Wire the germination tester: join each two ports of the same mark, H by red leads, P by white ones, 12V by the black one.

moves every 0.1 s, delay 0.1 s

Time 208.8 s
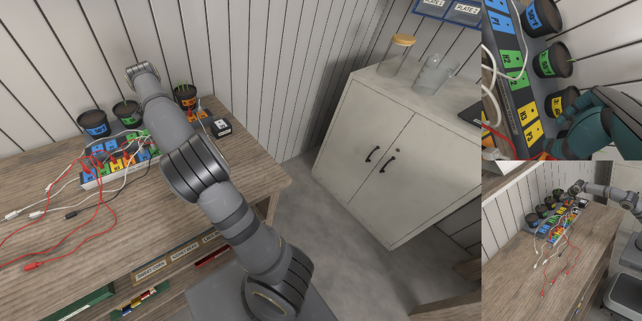C549 R432608397525593525428501569013t513521604i513557605m505536562e482564303 E470549

R468499433489507515500
R469499433489507515500
R469499433489507516500
R469499433489507516500
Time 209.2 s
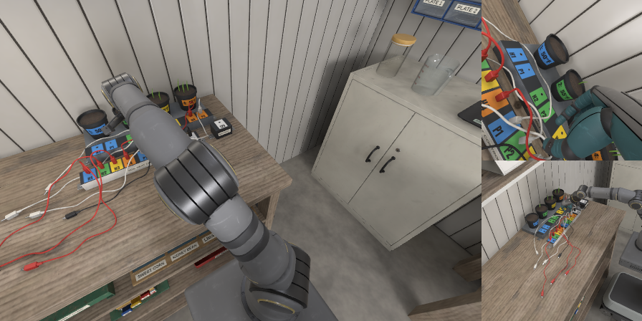C549 R421608375510599513434497575013t513521604i513557605m505536562e485558292 E470549

R469500433488507516500
R468500433488507515500
R469500433489507515500
R469500433489507515500
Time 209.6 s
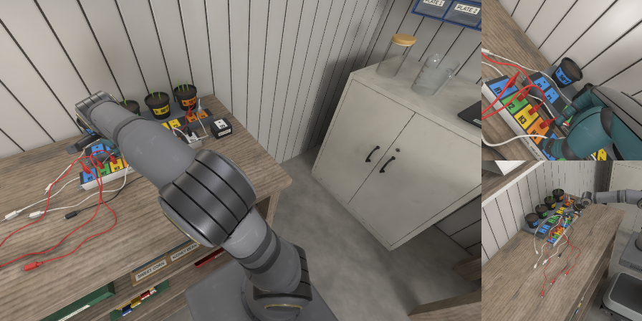C549 R410608354494600501440495580013t513521604i513557605m505536562e489554284 E470549

R469501433489507516500
R469504433489507516500
R469509433489507516500
R469518432489507515500
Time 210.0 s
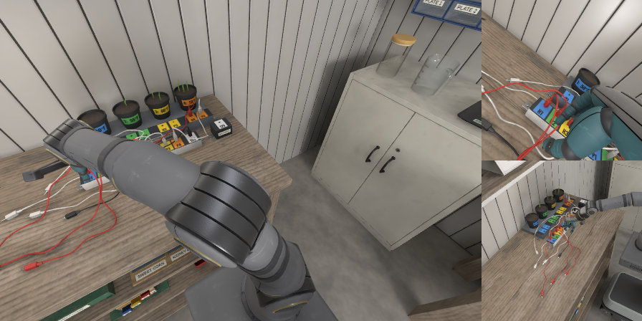C549 R399608332476597491448495585013t513521604i513557605m505536562e493552278 E470549

R469527433489507515500
R469536433489507516500
R470542436489507516500
R474543443489507516500
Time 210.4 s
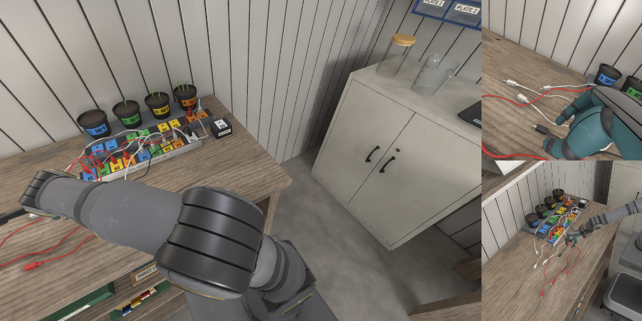C548 R388617311460590484455496589013t513521604i513557605m505536562e492552271 E470549

R479540454490507515500
R487532469492506512500
R493523482494504508500
R497513493
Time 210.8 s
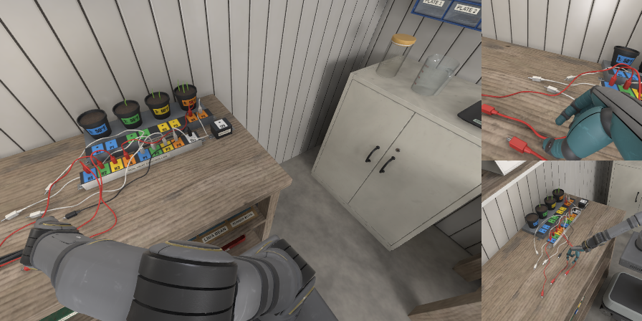C548 R381629297445581479462499593013t513521604i513557605m505536562e486558260 E470549

R499507498
R500502500499500501500
hold
hold
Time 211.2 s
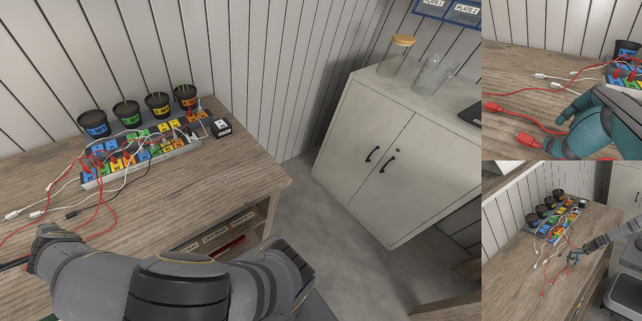C548 R381631295443579477463500593013t513521604i513557605m505536562e484559258 E470549

hold
R494506497497500508500
R487513493494501517500
R481519489491501523500
R480520489490501525500
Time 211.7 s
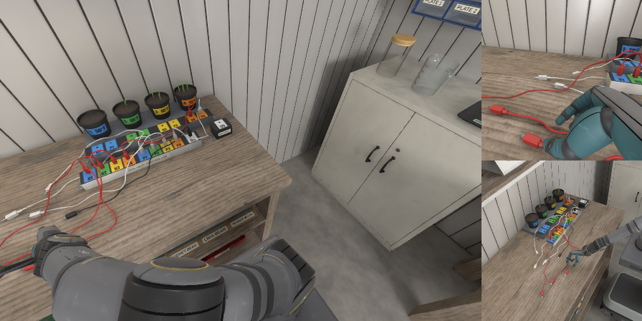C548 R378633294436572475463500593013t513521604i513557605m505536562e483561257 E470549

R486519492492501519500
R493518496
R498514499
R500510500
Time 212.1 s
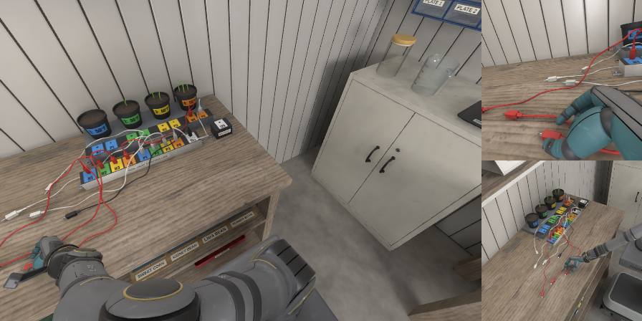C548 R373639291423556471464500593013t513521604i513557605m505536562e477567253 E470549

R500506501
hold
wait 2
Rt500504500i500495500
hold
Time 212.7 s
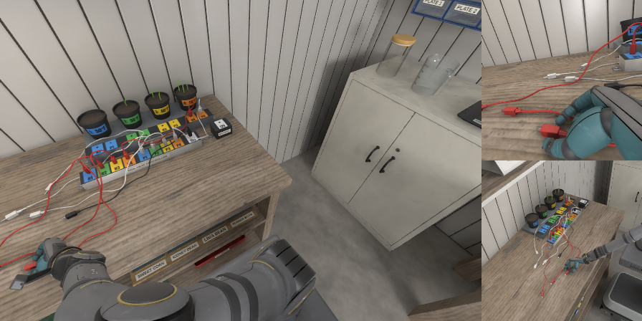C548 R373641291422556470464500593013t513521604i513557605m505536562e475569252 E470549

Ri500494500
Rt499504500i500494500
Ri500494500
Rt500503500i501493499
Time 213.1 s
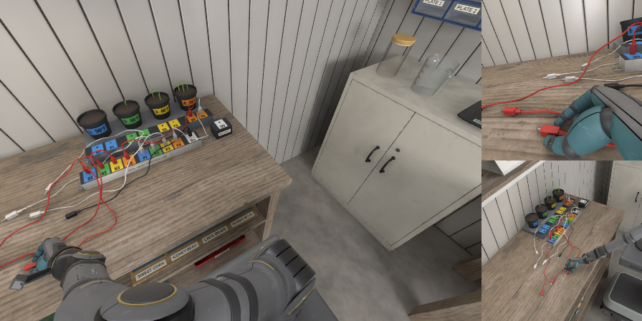C548 R373641291422556470464500593007t513525604i513553606m505536562e475569252 E470549

Rt500504500i501493499
Rt500501500i501496499
Rt500508498i502490497m500500499
Rt501516494i503482493m500500497
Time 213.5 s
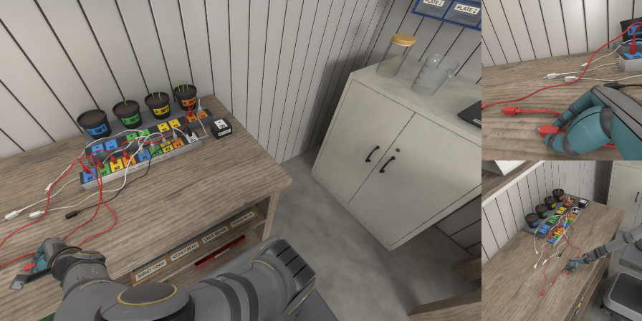C548 R373641291422556470464500593003t514527605i514548606m505536562e475569252 E470549

Rt501521492i504478490
Rt501518494i503481492m500500497
R501496501t500511496i502488495m500500497
R501490501t500510497i502490496
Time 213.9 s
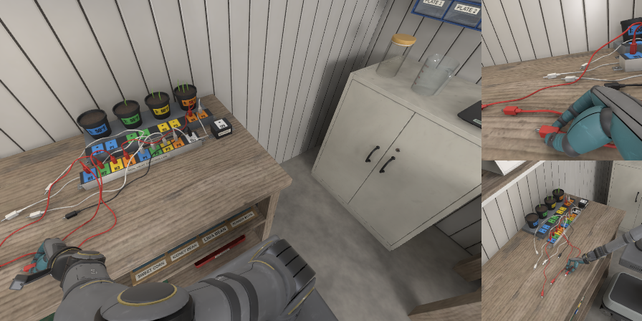C548 R373641291422556470464500593001t514528605i513546606m506537559e475569252 E470549

R504479503502498499500i502489496m500500497
R509467508506496496500
R520457517510493493500m500500497
R533452526514491491500
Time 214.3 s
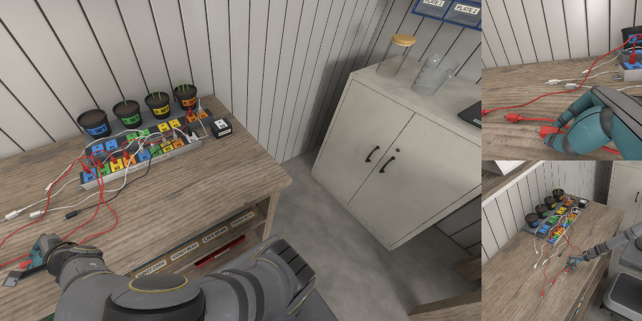C548 R374634292424558470462498592002t513527604i514547606m506537556e478566254 E470549

R544450536516489489500
R551449541517488489500m500501498
R548456540515489489500t501513496i502487495
R538467532512491492500t501515495i503485494
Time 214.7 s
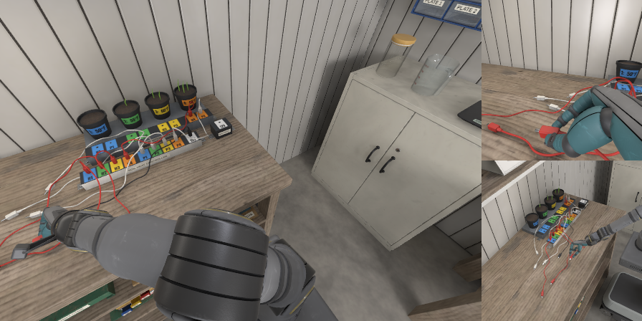C548 R388619302435571474451487586002t513527605i514547606m506537553e493553265 E470549

R527478524509493494500t501517494i503483493
R520483519507495495500t501514495i502485494
R518488517505496495500t502510497i499490496
R518488516505496496500
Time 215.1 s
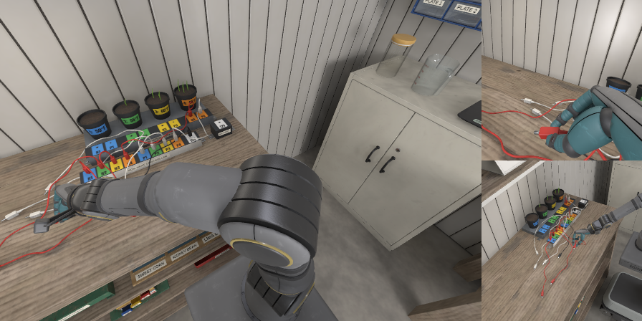C548 R397611310442578477444482581002t512528604i516546606m506538553e506548276 E470549

R520486519506496496500e528500529
R529483528510494494500t503510497i500489496e539504542
R538483539514491491500
R544488549516489489500
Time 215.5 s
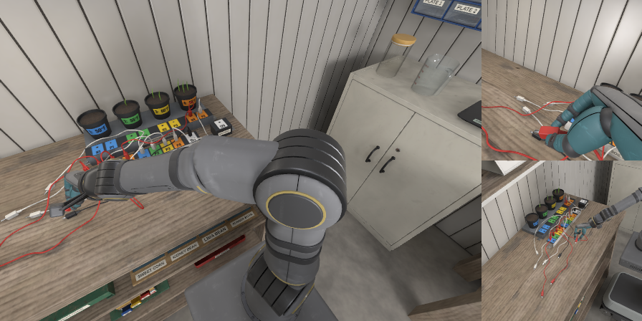C548 R404607316448583480438480576002t513527604i515547606m506538553e515547285 E470549

R546493554517488488500
R544497556518488488500
R543499557518487488500e540533547
R540500560518487488500e533535543
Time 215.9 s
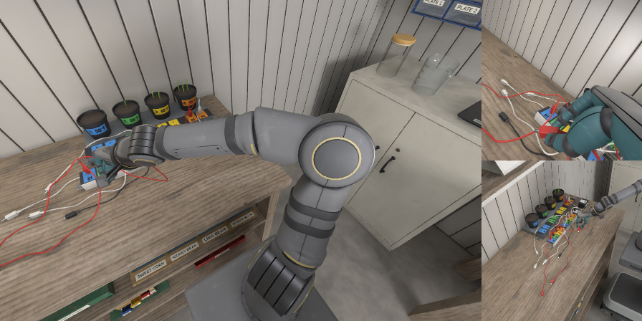C549 R418605333461592490426475563002t513527604i514547606m506538553e531554302 E470549

R536500562518487488500t502512497i501487495e526535539
R532500564518488488500t502514496i502485494e516533534
R527500565518488487500t503516495i503483493
R522500568518488487500t502518494i503481492
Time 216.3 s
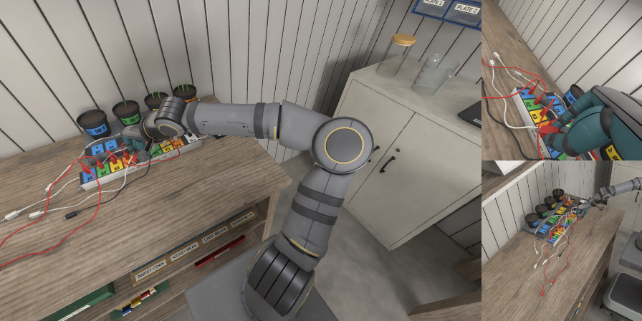C549 R430605352473596504416475547002t514528605i514547606m506538553e540565315 E470549

R516501569518488487500t502520492i504479490
R509501570518487488500t502521492
R502501571518487488500i503479490
R494501571518488488500
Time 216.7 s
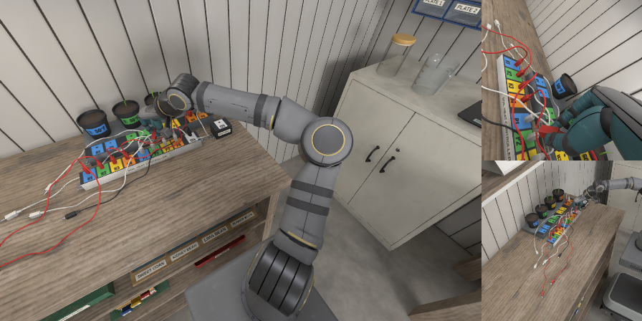C549 R436605374485597519407480531002t514528605i514546606m506538553e539573324 E470549

R487502570519488488500
R480506567519488488500
R475513563519488488500
R473524554518488488500
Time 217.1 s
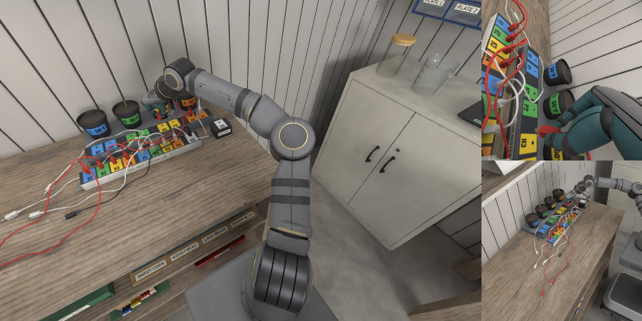C549 R432606397494593536402488515002t514528605i514546606m506538553e526580333 E470549

R475533543517489489500
R481537529514491491500
R488536518510494494500
R494529509
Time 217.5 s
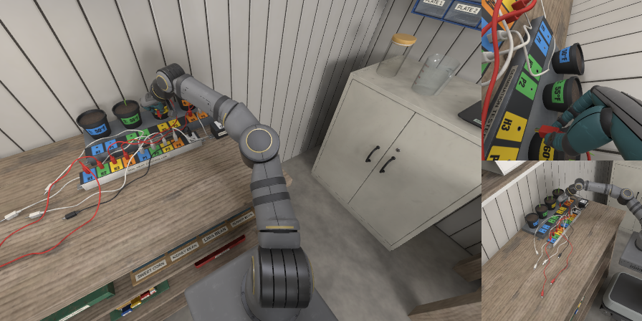C549 R426616410500586550400498502002t514528605i514546606m506538553e510588337 E470549

R498520504t500515495i503485494
R499511501502499500500t500510497i502490496
hold
Ri499489496
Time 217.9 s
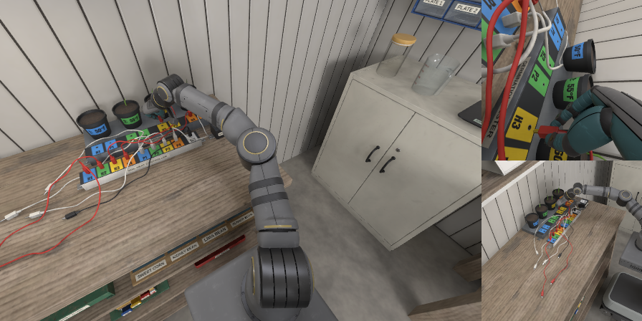C549 R425622412500584554400500500002t513528605i516547606m506538553e509591338 E470549

hold
hold
hold
R501500498499500501500
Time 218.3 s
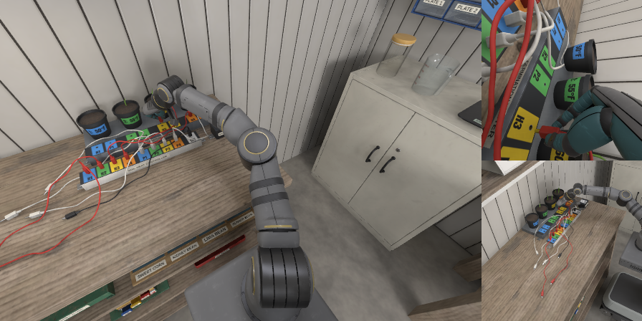C549 R425623412500584554400500500002t513528605i514547606m506538553e509592338 E470549

R502501497498500501500
R502501496497500501500
R502502496
R498505500498500501500
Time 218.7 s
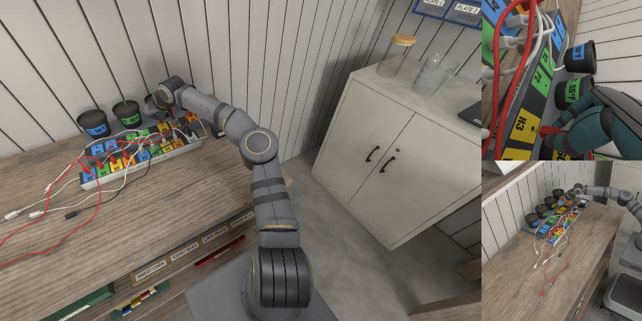C549 R425623411499585552400499500002t513527605i514547606m506538553e510592338 E470549

R496508504
R496508505
hold
R500504501
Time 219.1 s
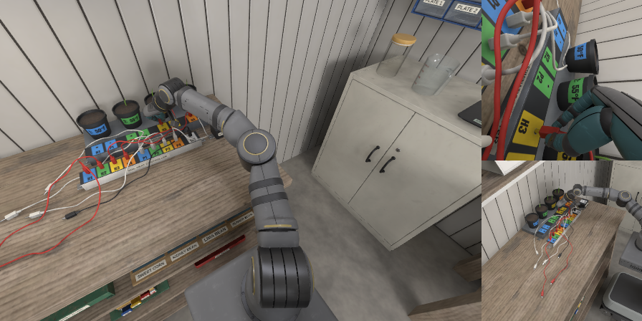C549 R424625412499586551400499500002t513527605i514547606m506538553e509593339 E470549

R501504500t501511497i502487495
Rt502510497i502488496
R501503500t502512496i502486494
Rt503514496i503485494
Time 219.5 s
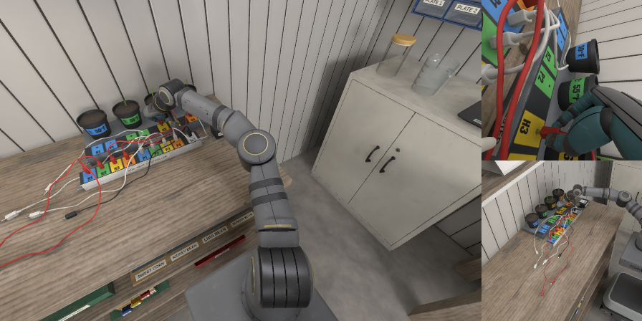C549 R424626412498586552400498500002t512527605i513547606m506538553e509593339 E470549

Rt503516495i503483493
Rt503518494i504482492
Rt503520492i502479490
Rt503520492i502478489
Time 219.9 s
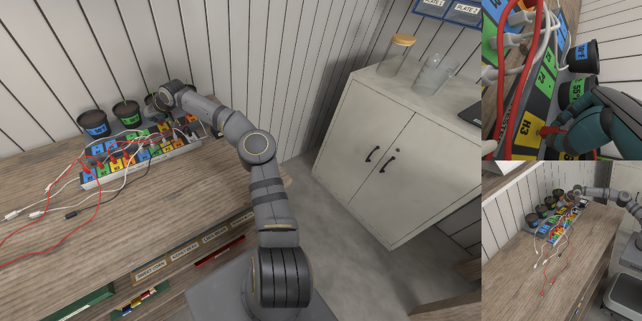C549 R424626412498586552400498500002t512528605i514547606m506538553e509593339 E470549

Rt504521492i504479490
Rt504520492
R502503501
R502505501
R502507501
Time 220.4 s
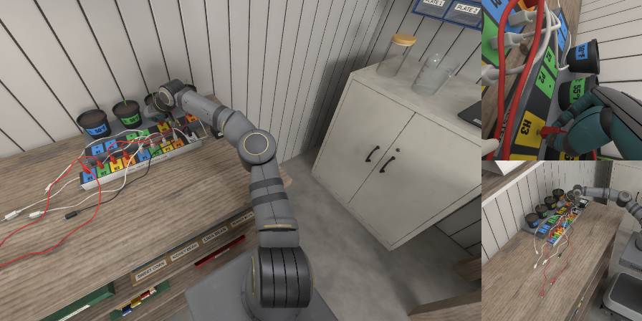C549 R424626412498586552400498500001t512528604i514547606m506538553e509593339 E470549

R502509502t504519493i503480491
R502510502
R502510502
hold
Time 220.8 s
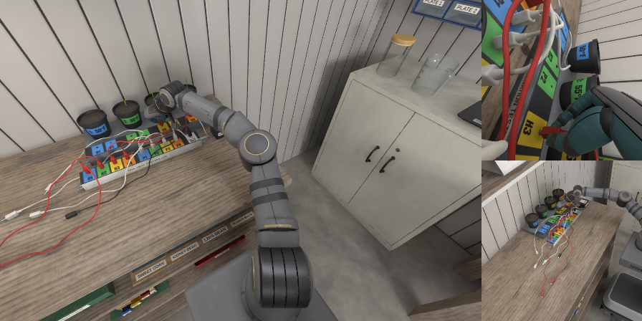C548 R424627412498586552400498500001t512528604i515547606m506538553e509594339 E470549

hold
R502506502
R501504502t507518494
R501503502
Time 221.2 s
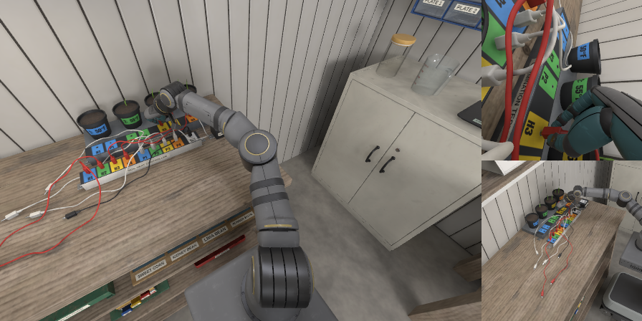C548 R424627412498586552400498500001t511529604i515547606m506538553e510594339 E470549

hold
hold
R501502501t505515495i502484493
R500499500499502501500t502506499i500494498
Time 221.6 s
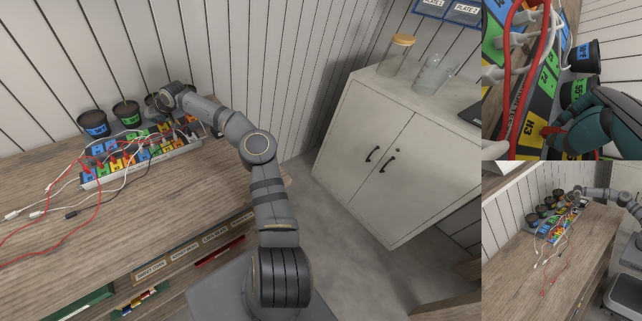C548 R424627412498586552400498500001t512528604i515547606m506538553e509594339 E470549

R500498501492511506500t499500500i499500500
R501497502485521511500t499499500i498501500
R501496504479529515500t500498500i499502500
R501494505477533516500i500502499
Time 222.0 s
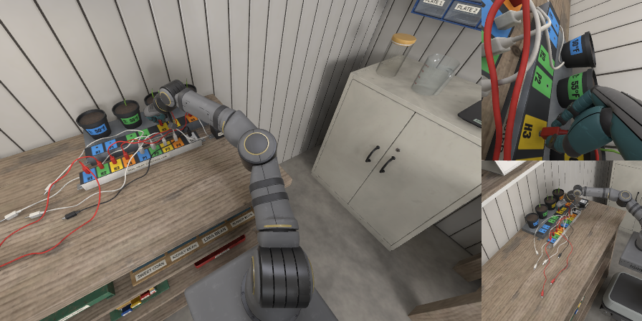C549 R424626412498590544401492513004t511526605i515549606m506538553e510593339 E470549

R502493505476534517500t501495499i499506499m500500501
R502493505476534517500t502494499i499508499m500499505
R503493505476535518500i499506500
R503493505476535518500t501499500i499503500m500500505
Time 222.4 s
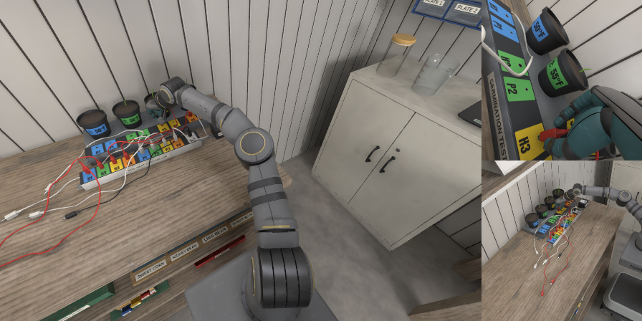C549 R424625412493598521415483550012t512521604i514555605m506537555e508591338 E470549

R504493505475535518500t500502500i499500500m500500506
R504493504476533517500m500500506
R503495503483524512500
R501497502490514507500m499500504
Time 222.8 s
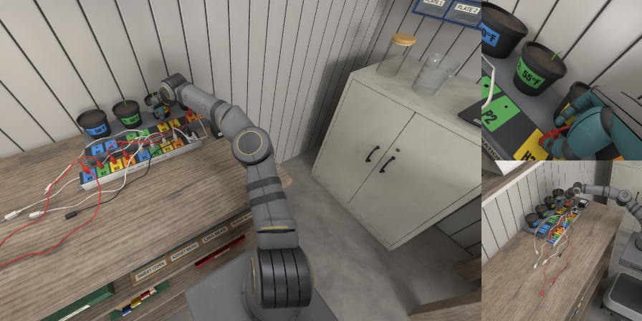C549 R425623413478597500443487581012t513522604i513556605m506536562e507590337 E470549

hold
R500500500
hold
hold
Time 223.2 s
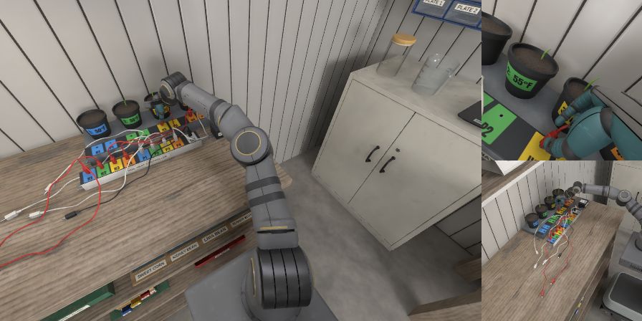C549 R425623413474596497451489586011t513522604i513556605m505536565e506589337 E470549

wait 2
R501499501i500498500m500500498
R502499501t500504500i500495500
hold
Ri500495500
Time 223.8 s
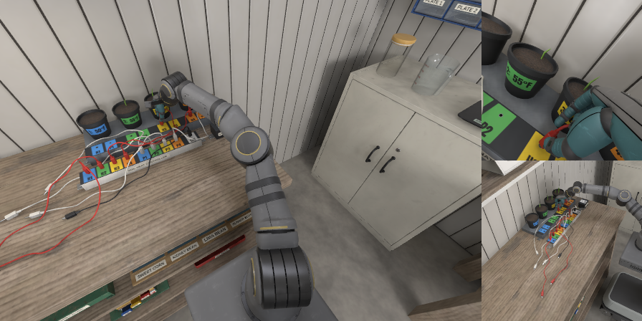C549 R425622413474596497450489586008t513524604i513553605m505536563e506589337 E470549

R501501500t500503501i500495500
R501502500t500503501i501495500
R501503500t500504500i501494500e502504502
R500504500t500506500i501494500
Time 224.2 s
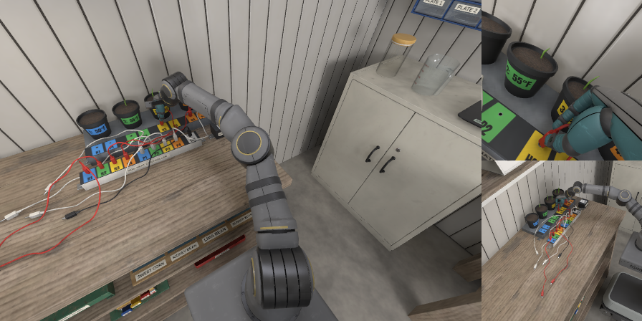C549 R425623413474596497450489586002t513528605i514548606m505536563e507589337 E470549

Rt500506500i500498500
Rt500504499i500495498m500500499
Rt500509497i501489496m501500497
Rt501509497
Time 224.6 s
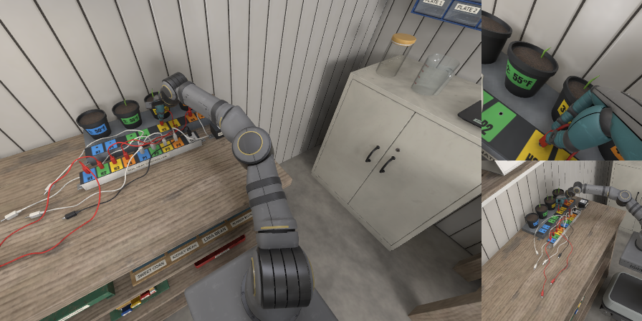C549 R425623413473596497450489586000t513530605i513546606m505536562e507590337 E470549

Rm500500497
Rm500500497
hold
R500503501
R499503502t500509497m500500497
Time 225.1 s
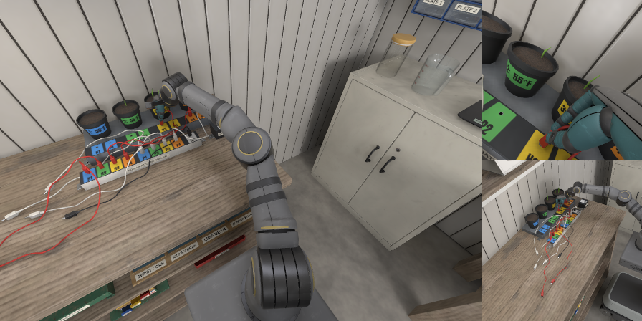C549 R425623413473596497450489586000t513530605i514545606m505537558e507590337 E470549

R499505502
R499508501
R499511501
R499513501
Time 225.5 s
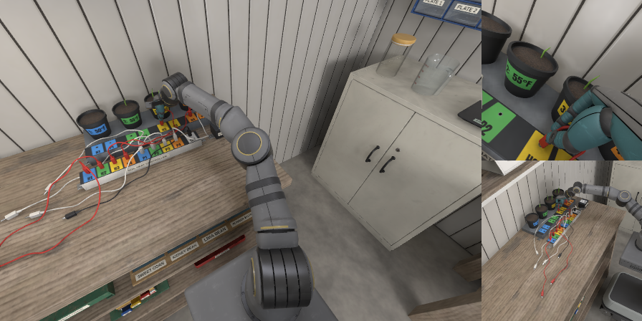C548 R425623414473596497451489586000t513531605i514545606m505537555e506590338 E470549

R499516501
R499518501
R499518501
R501516502
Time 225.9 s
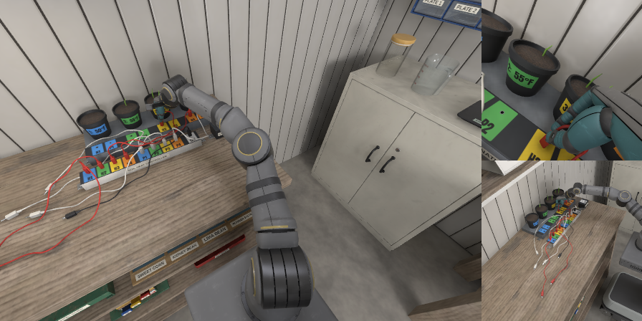C548 R424624414473596497450488586000t514531605i514545606m505537555e506591338 E470549

R501516503
R501515503
R501511503
R501506503m500501499
R501505503
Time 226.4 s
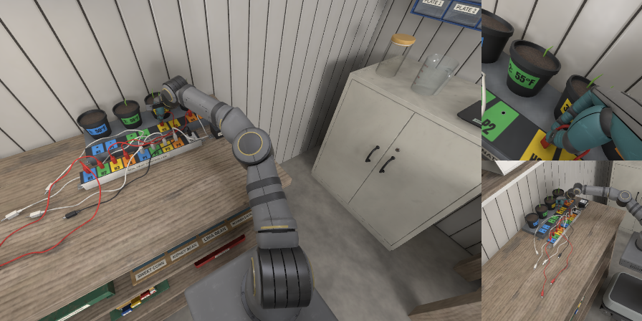C548 R424625414472596498450488586000t514531605i514545606m505537555e507591339 E470549

hold
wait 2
R501502501
R500499500t499504499i501496499m500499502
Rt499497500i500505500m500499505
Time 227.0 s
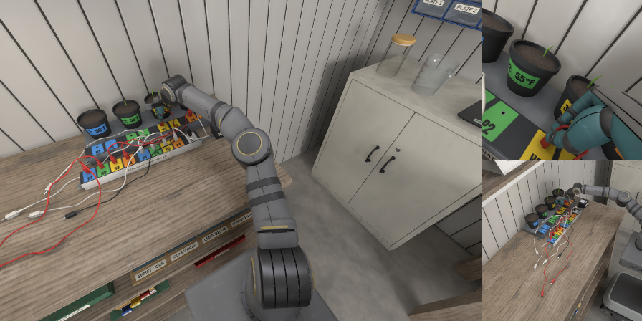C548 R424624413473596497450489586000t514531605i514545606m505538554e506591338 E470549

R500499500t499491500i499512500m500500505
R501498500t499491499i499513499m500500506
R501497499500500501500t499491499m500500503
R503492496t500496500m500500504
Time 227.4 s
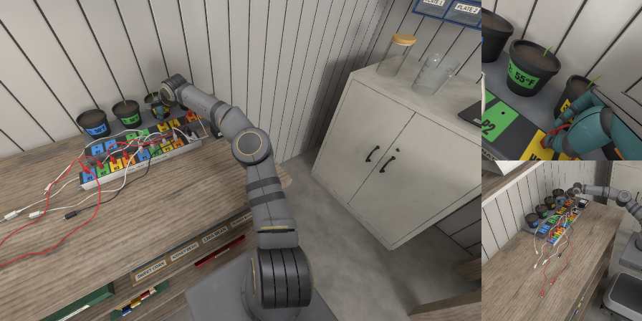C549 R424624413474596497450489586008t513524605i513553606m505537560e507590337 E470549

R504487493t500499500i500501500m500500504
R504483493m500500502
R501479492m500500499
R493473482
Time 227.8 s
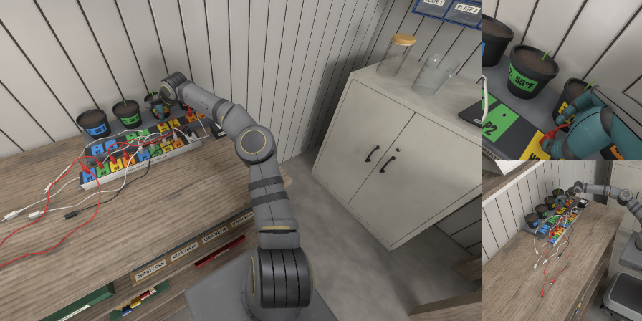C549 R425621411473596497451489586014t513521604i513558605m505537564e509588337 E470549

R485466470499498500500m500500499
R476467453499494499500
R469472440498489499500
R465482432497485498500
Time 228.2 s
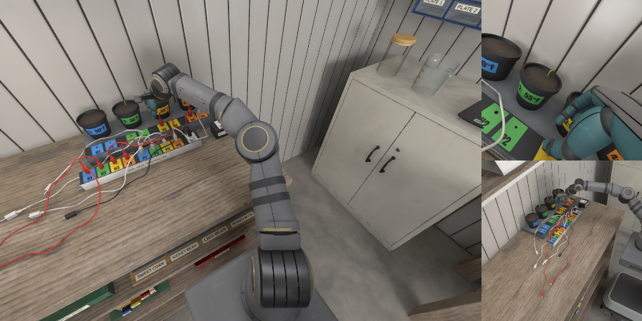C549 R422612404473596496449489585014t513521604i513558605m505537562e509583334 E470549

R463491428496482498500
R462496428495481498500
R462499428495481498500
R463499429495481498500
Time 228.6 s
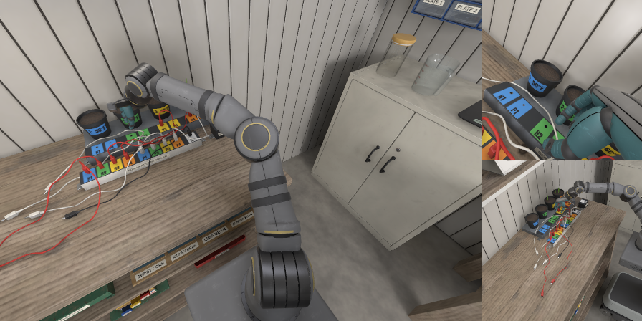C549 R410607382476596488435493576014t513521604i513557605m505537562e508578332 E470549

R465499432496481499500
R470500441496482499500
R476501453496483499500
R484503469497487499500
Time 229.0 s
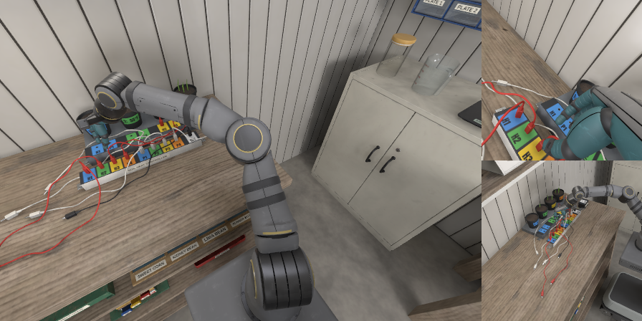C549 R399607360481596480421498561014t513521604i513557605m505537562e503578330 E470549

R490504482498491499500
hold
R499501497499498500500
R500500499
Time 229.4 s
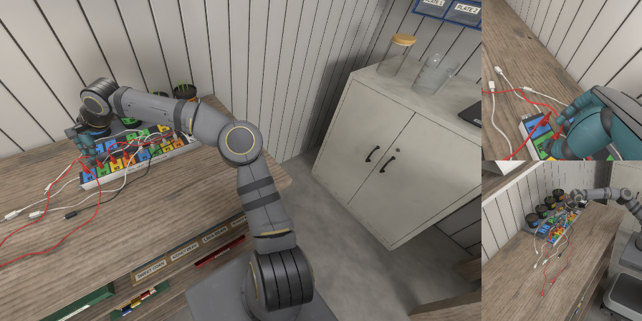C549 R394608352485596475414500551014t513521604i513557605m505537562e499579330 E470549

hold
hold
B500504500
B500515500
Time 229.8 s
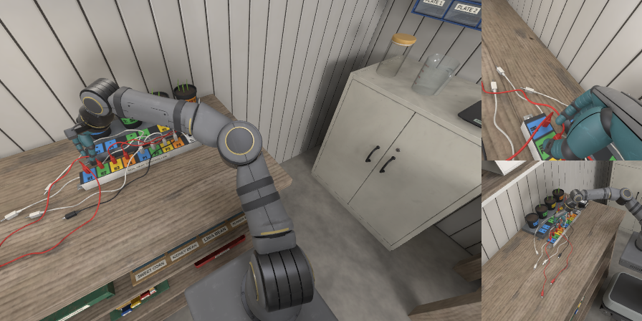C549 R394609352485596475414500551014t513521604i513557605m505537562e499580330 E470549

B500530500
B500544500
B500554500
B500558500
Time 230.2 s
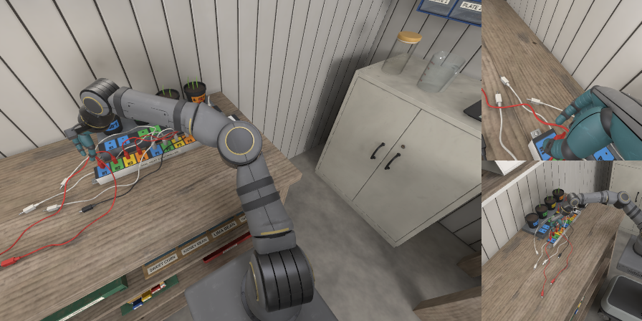C549 R394609352485596475414500551014t513521604i513557605m505537562e501580331 E470549

B500557499
B500550499
B500539500
B500525500
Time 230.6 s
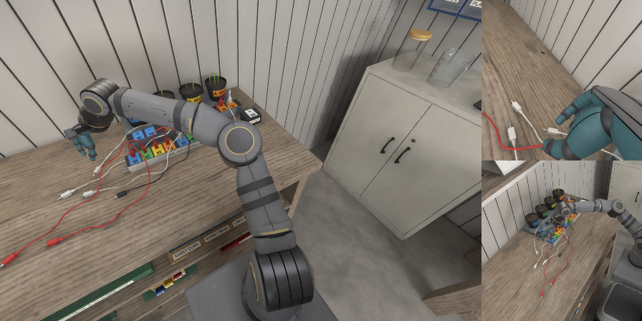C548 R394609352485596475414500551014t513521604i513557605m505537562e501580332 E470549

hold
hold
hold
hold
